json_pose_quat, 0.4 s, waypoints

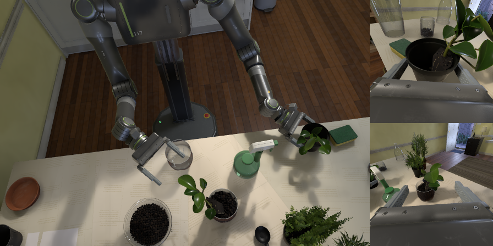R 687 18 258, 67 69 -27, 73 -69 4, 110. L 544 578 52, 62 72 -32, 76 -66 0, 110. Camera 1001 141 1052, -52 -7 -85, 8 99 -12
{"right": {"position": [0.687, 0.018, 0.258], "rotation": [0.223, -0.726, -0.328, -0.561], "gripper": 0.110}, "left": {"position": [0.544, 0.578, 0.052], "rotation": [0.244, -0.739, -0.336, -0.531], "gripper": 0.110}}

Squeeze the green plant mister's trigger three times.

{"right": {"position": [0.686, 0.017, 0.258], "rotation": [0.224, -0.726, -0.327, -0.562]}, "left": {"position": [0.500, 0.522, 0.058], "rotation": [0.239, -0.741, -0.329, -0.534], "gripper": 0.086}}
